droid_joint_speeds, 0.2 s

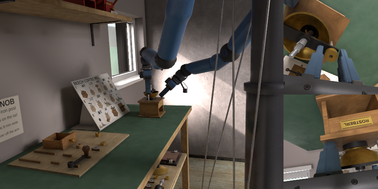R joints -19 35 44 37 -44 -54, 686 93 919, 42 59 -69, -81 58 0, 0. L joints -2 33 68 0 -101 73, 628 201 967, 1 1 -100, -95 32 -1, 31. Torso joints 785. Base. Camera -799 655 1219, 94 -27 -18, -29 -96 -6

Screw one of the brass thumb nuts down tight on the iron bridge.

[0.00, 0.00, -0.01, 0.00, 0.00, 0.00, 0.99, 0.00, 0.00, 0.00, 0.00, 0.00, 0.00, 1.00, 0.000, 0.000, 0.000, 0.00]
